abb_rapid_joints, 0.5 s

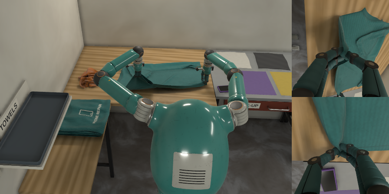R joints 114 38 -84 43 96 -81 20, 700 -165 841, 8 0 -100, 99 15 8, 0, tips 0 -12 146, 12 5 147, -12 5 147. L joints 102 82 -59 102 86 -89 -127, 573 314 957, 28 4 -96, 95 14 28, 0, tips 0 19 144, 12 5 144, -12 4 145. Torso joints 385. Base. Camera -1024 170 2074, 77 4 -63, 6 -100 0
T_ROB_R: MoveAbsJ [113.6,38.4,-83.8,42.7,96.4,-81.2,19.9], vmax, fine, tool0;
T_ROB_R: g_MoveTo 0.0;
T_ROB_R: Set_thumb [0.0,-11.9,145.8];
T_ROB_R: Set_index [11.5,4.8,146.8];
T_ROB_R: Set_middle [-11.5,4.8,147.1];
T_ROB_L: MoveAbsJ [101.6,82.3,-58.6,101.7,86.4,-89.0,-127.2], vmax, fine, tool0;
T_ROB_L: g_MoveTo 0.0;
T_ROB_L: Set_thumb [0.0,19.3,143.8];
T_ROB_L: Set_index [11.5,5.2,143.9];
T_ROB_L: Set_middle [-11.5,4.2,145.0];
Set_torso [385.1];
Set_base [0.0,0.0,0.0];

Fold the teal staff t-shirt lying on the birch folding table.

T_ROB_R: MoveAbsJ [113.7,42.4,-83.2,50.5,93.2,-75.0,24.5], vmax, fine, tool0;
T_ROB_R: Set_thumb [0.0,15.1,131.0];
T_ROB_R: Set_index [11.5,-16.3,136.1];
T_ROB_R: Set_middle [-11.5,-16.1,136.1];
T_ROB_L: MoveAbsJ [104.4,75.4,-58.8,87.6,82.9,-89.6,-134.7], vmax, fine, tool0;
T_ROB_L: Set_thumb [0.0,14.0,141.9];
T_ROB_L: Set_index [11.5,8.4,142.1];
T_ROB_L: Set_middle [-11.5,8.9,142.6];
